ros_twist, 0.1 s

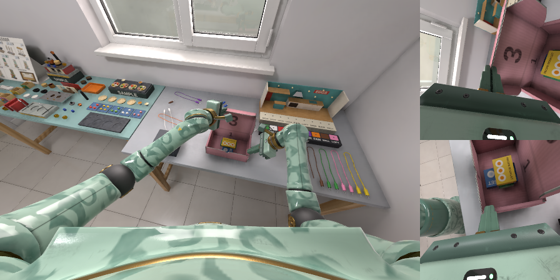R 454 -192 79, 15 55 -82, 97 -25 1, 0. L 587 -63 216, 74 -52 -43, -44 11 -89, 2. Base. Head 0 54. Camera 109 0 653, 58 0 -81, 0 -100 0

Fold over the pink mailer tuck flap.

right_twist: {linear: {x: 0.000, y: 0.000, z: 0.000}, angular: {x: 0.00, y: 0.00, z: 0.00}}
right_gripper: {position: 0.000}
left_twist: {linear: {x: -0.004, y: 0.005, z: -0.029}, angular: {x: -0.15, y: -0.62, z: 0.02}}
left_gripper: {position: 0.001}
cmd_vel: {linear: {x: 0.000, y: 0.000}, angular: {z: 0.00}}
head: {pan: 0.00, tilt: 0.00}
